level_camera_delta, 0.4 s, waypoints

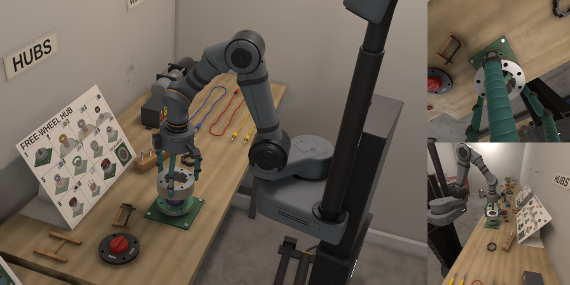R -58 903 1143, 0 100 0, 15 0 99, 114. Base. Camera 1013, 4 55 84, 100 -7 0

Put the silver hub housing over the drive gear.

R500520500500500500490 B500500500
